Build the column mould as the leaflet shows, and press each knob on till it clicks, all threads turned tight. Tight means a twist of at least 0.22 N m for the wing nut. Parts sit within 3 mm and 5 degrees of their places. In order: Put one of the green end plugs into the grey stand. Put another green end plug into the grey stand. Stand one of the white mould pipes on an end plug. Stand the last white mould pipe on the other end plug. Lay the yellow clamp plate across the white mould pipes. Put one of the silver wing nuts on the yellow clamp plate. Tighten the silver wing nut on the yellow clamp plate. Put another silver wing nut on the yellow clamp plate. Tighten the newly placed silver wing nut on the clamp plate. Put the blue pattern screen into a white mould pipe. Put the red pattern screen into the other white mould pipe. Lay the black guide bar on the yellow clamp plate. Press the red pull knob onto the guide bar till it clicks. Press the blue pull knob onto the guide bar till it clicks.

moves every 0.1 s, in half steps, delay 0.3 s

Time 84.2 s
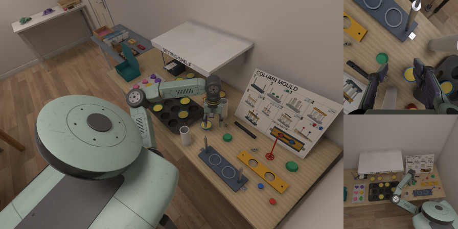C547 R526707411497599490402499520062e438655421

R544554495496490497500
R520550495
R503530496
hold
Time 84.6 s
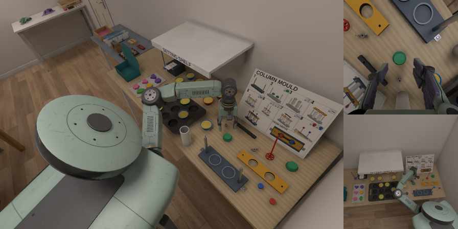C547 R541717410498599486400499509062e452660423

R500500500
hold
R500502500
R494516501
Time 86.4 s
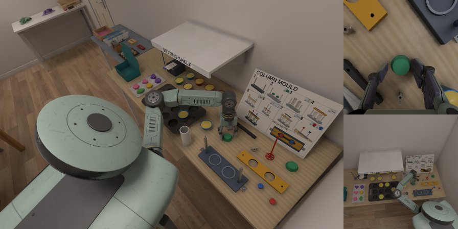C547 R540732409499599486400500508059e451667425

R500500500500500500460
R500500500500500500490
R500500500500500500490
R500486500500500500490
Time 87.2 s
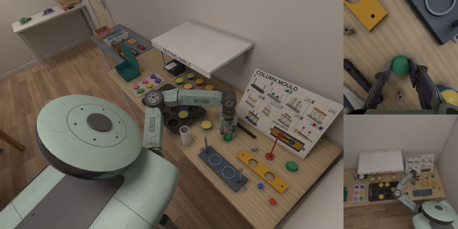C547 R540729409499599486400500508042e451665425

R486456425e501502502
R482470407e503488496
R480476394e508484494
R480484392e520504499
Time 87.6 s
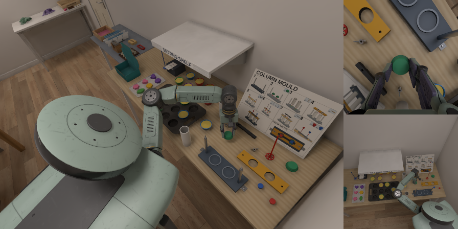C547 R539717400499599487400500507042e450662424

R480492392e528512502
R480500392e530502499
R481508396e533484491
R483520404e535486490
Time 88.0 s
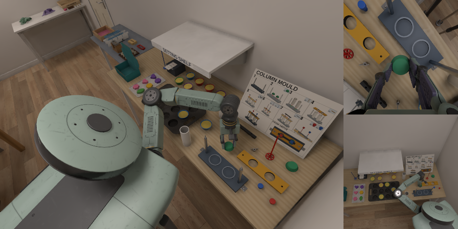C547 R535713377499599487400500507042e454661423

R486534429
R492546455
R497550479
R499540494
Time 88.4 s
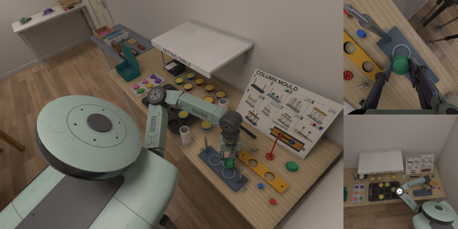C547 R531717358499599487400500508042e461658422

R499520498
hold
hold
R501500502
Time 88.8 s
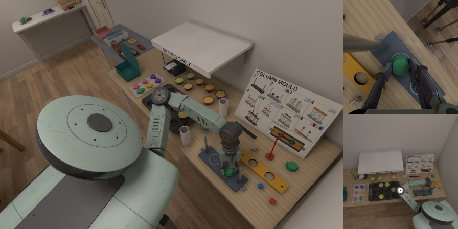C547 R531725356499599486400500508042e463661422

hold
hold
R501500502
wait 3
R500504500
R499510498
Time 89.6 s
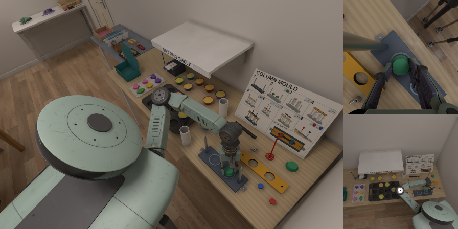C547 R531725356499599486400500508042e463661423

R499516498
R499520498
R499526498
R499530498
R499530498
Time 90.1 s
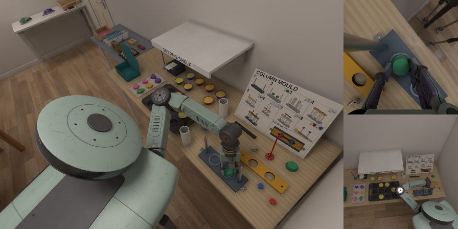C547 R531727356499599486400500508042e463662423

hold
R500516500
R500504500
R500502500500502500500
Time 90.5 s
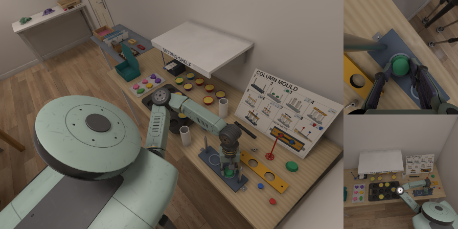C547 R531729356499599486400500507042e463663423

hold
hold
R500500500500500500520
hold
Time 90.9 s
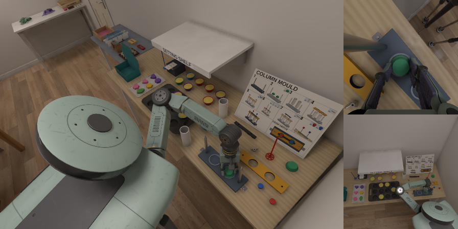C547 R531729356499599486400500508042e463663423

hold
hold
hold
hold
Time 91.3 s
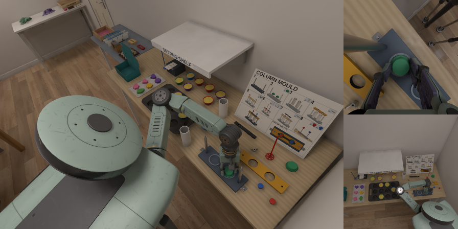C547 R531729356499599486400500508054e463663423

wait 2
R501496502
R502474504
R507452505500498500500
R527444505503494501500e516482492
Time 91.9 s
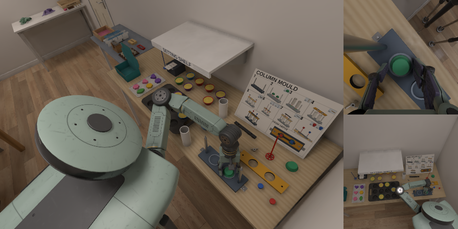C547 R531728356499599486400500508062e463663423

R552446506503490501500e545500492
R583460502504484500500e572500483
R604472499506480499500e590506475
R614480497509478500500e602510467
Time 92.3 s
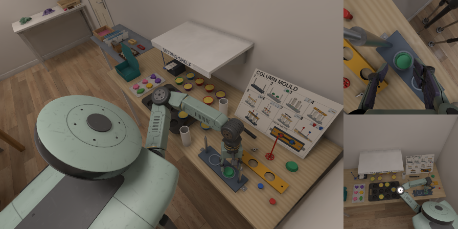C547 R536718357499599487400500504062e466660422

R615482496508476498500
R618486497506476499500
R618490497506476499500
R618494497508476498500
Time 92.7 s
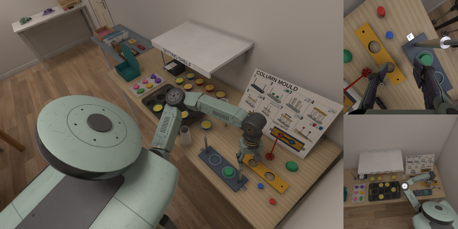C547 R559713357500600492401499489062e486661415

R619498499508476498500
R620504500506476499500
R619510503507478501500
R604522504506480499500
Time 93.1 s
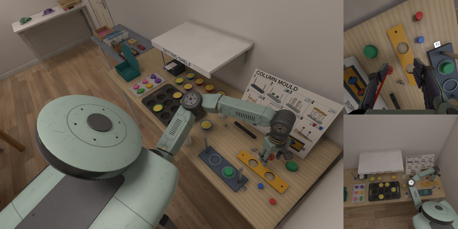C547 R583711357501600496404499473062e504660403

R583534502504484500500
R550546503504490498500
R523550502
R508534503501498497500
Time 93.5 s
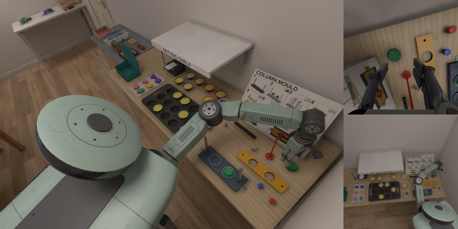C547 R603715358499600499409499459062e519664388

hold
hold
hold
hold
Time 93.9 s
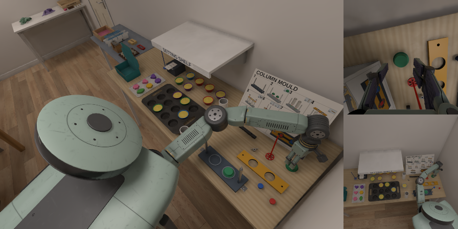C547 R607721358499600500410499457062e522667387

hold
R498516501
R496532502
R496542502
R498538501
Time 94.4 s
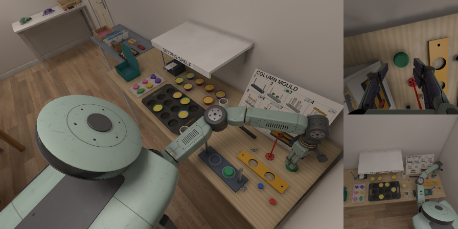C547 R607722358500600500410500457062e521668387

R498534501
R500528500
R500516500
hold
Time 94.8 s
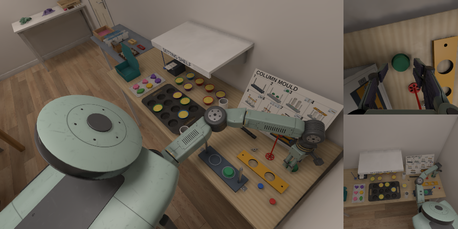C547 R606730358500600500410500457062e521671389

hold
R500500500
hold
hold
R499500498
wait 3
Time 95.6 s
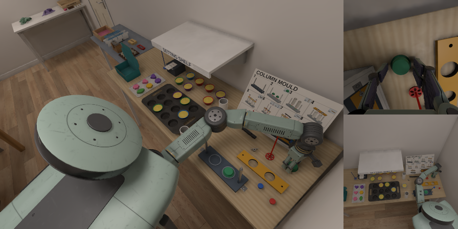C547 R606732358500600500410500457062e521672389

R500500500502500499460
R500500500502500499460
R500500500500500500460
R500500500498500501460
R500500500500500500460
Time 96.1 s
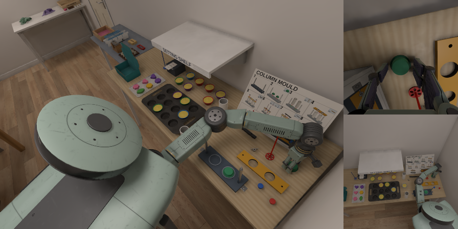C547 R606732358500600501410500457060e521672389

R500500500500500500460
R500500500500500500490
R500500500500500500490
R500488500500500500490
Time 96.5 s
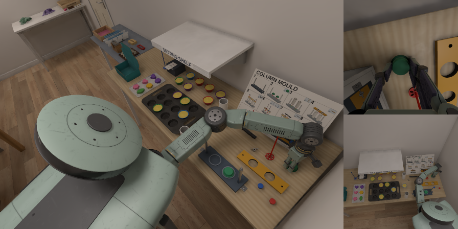C547 R606732358500600500410500457042e521672389

R500464500
R488442499
R469430495502500499500
R444434494504500500500
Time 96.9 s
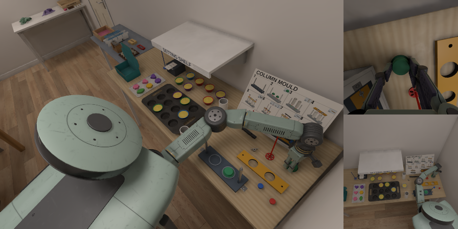C547 R606731358500600500410500457042e521671389

R419442497504500500500
R402456500503500501500
R395472508502500504500
R392484514e430498562
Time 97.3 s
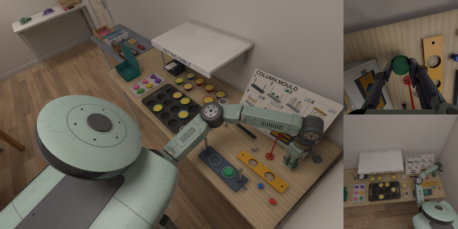C547 R598717357501600502410502457042e514662394

R390490520499500503500e425512567
R393498527
R394502529496500502500
R392508529
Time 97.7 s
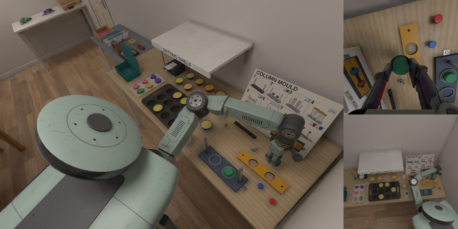C547 R576712358501600504409502458042e498659407

R394510529
R394512529497500504500
R394510529
R395512530496500502500
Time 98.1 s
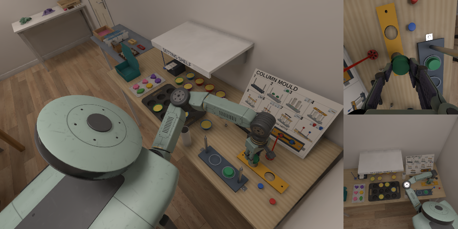C547 R554713364501600503409502458042e479659417

R393512531
R403520529
R418532524
R447542514e438514505
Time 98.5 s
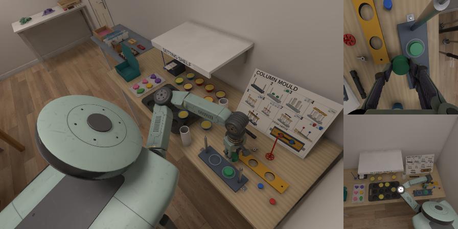C547 R533715369501600501409501458042e457663424

R472548507499498503500e466510503
R490540503e488510503
R498520501498500501500e496506502
R500504500e498502501
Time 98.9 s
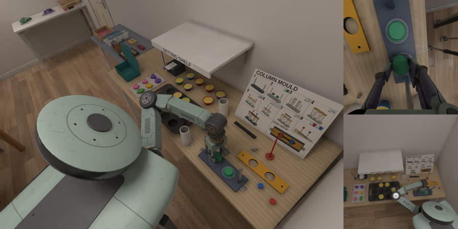C547 R518722373500600501409501458042e444666425

hold
hold
R501504502
R501508502
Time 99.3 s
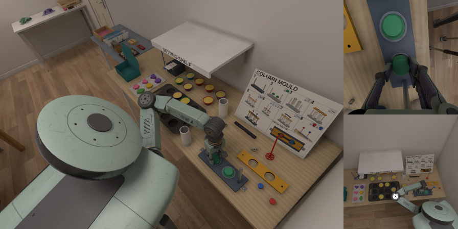C547 R517726373500600500410500457042e443667425

R500514500
R500520500
R500526500
R500530500
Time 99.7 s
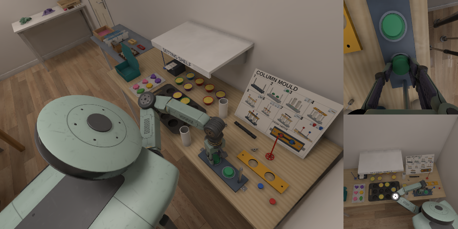C547 R517727374500600500410500457042e443668426

R500532500
R500530500
R498516501
R498504501
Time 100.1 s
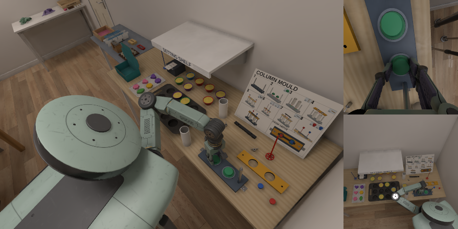C547 R517729374500600500410500457042e443669426

R500502500
R500500500
hold
hold
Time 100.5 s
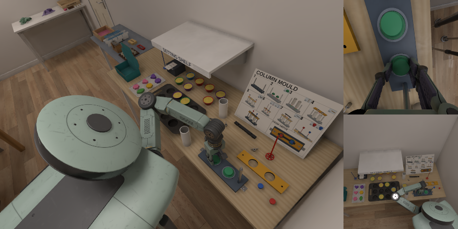C547 R517729374500600500410500457042e443669426

R500500500500500500528
hold
hold
hold
hold
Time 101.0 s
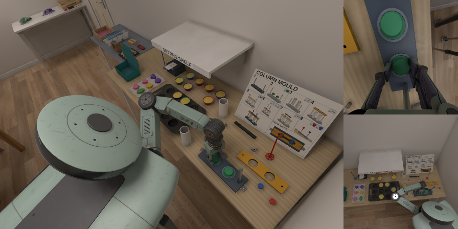C547 R517729374500600500410500457046e443669426

hold
hold
hold
hold
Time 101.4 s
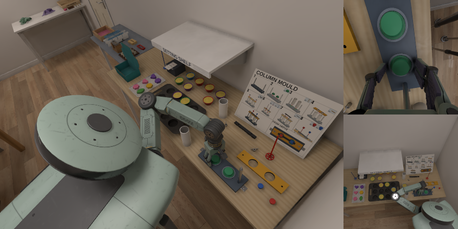C547 R517729374500600500410500457070e443669426

hold
R498486501
R498462501
R495436507
R487414515496502500500
R474410530489504496500
R463416549484506494500
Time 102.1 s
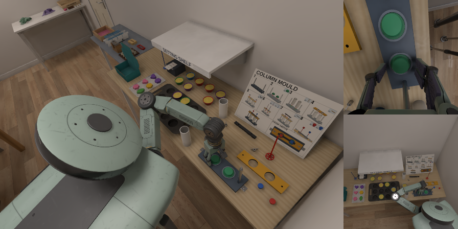C547 R517724374500600500410500457070e442666425

R453432564481506493500e405524488
R446442577479508492500e393516476
R443452580476508492500e392504465
R439460580476508492500e403498460
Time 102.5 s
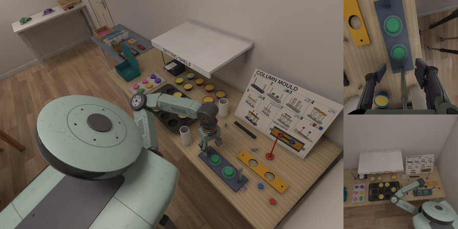C547 R511706381503600492408500460070e427668423

R438466579477508493500e417500462
R433470578477508493500e429492459
R432474579476508492500e439480456
R431478578476510492500e452476461
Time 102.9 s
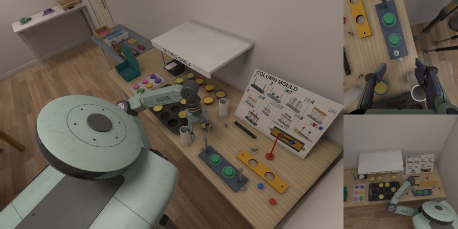C547 R499697397509596475406500465070e407669415

R441492562480508494500e470486474
R458508542485506496500e481496484
R476524518490504498500e488494488
R491534495496502500500e488494488
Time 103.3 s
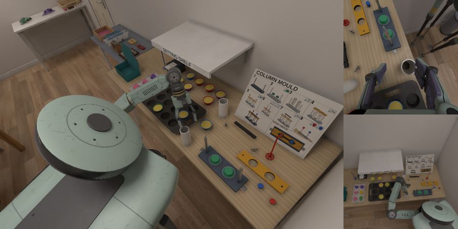C547 R485691413513590458404501471070e396666407

R500532487e489498492
R502516490e496500497
R501504497500500500500
hold
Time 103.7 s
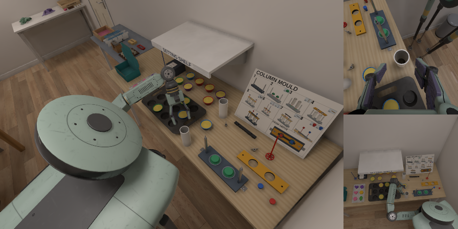C547 R480696416513587452404500473070e394665405

R500500500
R501508497
R502520490
R502530486
R501534484
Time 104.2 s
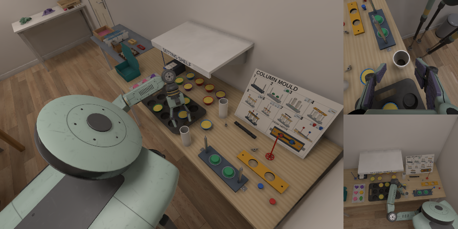C547 R480698415513587452404500473070e393666405

R503532483
R505532482
R505532482e495510498
R503532483e496506497
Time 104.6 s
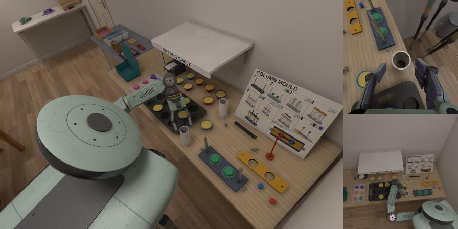C547 R481704412513587452404500474070e392669405

R503530483
R504524485
R502516490
hold
